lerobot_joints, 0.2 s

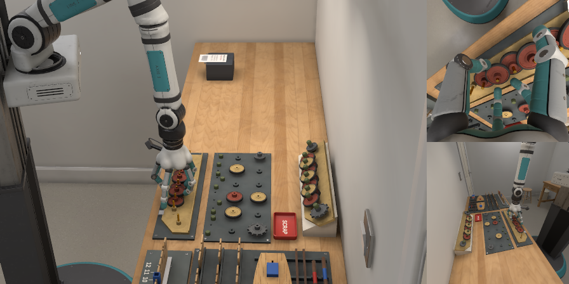R joints 27 54 119 -1 6 -14, 411 -176 43, 0 0 -100, 98 -20 0, 55, tips 0 -34 146, 90 -29 145, 20 29 146, -22 30 146, -90 -29 144. Torso joints 877. Base. Camera 293 -1779 1173, 12 84 -52, 99 -17 -4
{"j1.pos": 26.6, "j2.pos": 54.3, "j3.pos": 119.5, "j4.pos": -0.7, "j5.pos": 6.4, "j6.pos": -14.5, "grip.pos": 35, "thumb_x.pos": 0.0, "thumb_y.pos": -34.3, "thumb_z.pos": 145.6, "index_x.pos": 90.2, "index_y.pos": -29.4, "index_z.pos": 144.5, "middle_x.pos": 19.9, "middle_y.pos": 28.5, "middle_z.pos": 145.7, "ring_x.pos": -21.9, "ring_y.pos": 29.7, "ring_z.pos": 145.8, "little_x.pos": -90.4, "little_y.pos": -29.2, "little_z.pos": 144.3, "t1.pos": 877.1, "forward.pos": 0.0, "left.pos": 0.0, "turn_left.pos": 0.0}

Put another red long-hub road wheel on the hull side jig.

{"j1.pos": 26.2, "j2.pos": 51.0, "j3.pos": 119.2, "j4.pos": -0.5, "j5.pos": 9.9, "j6.pos": -13.9, "grip.pos": 47, "thumb_x.pos": 0.0, "thumb_y.pos": -44.3, "thumb_z.pos": 146.0, "index_x.pos": 103.6, "index_y.pos": -33.5, "index_z.pos": 136.3, "middle_x.pos": 26.1, "middle_y.pos": 36.6, "middle_z.pos": 146.6, "ring_x.pos": -26.9, "ring_y.pos": 36.9, "ring_z.pos": 146.2, "little_x.pos": -104.7, "little_y.pos": -33.9, "little_z.pos": 135.0, "t1.pos": 877.1, "forward.pos": 0.0, "left.pos": 0.0, "turn_left.pos": 0.0}
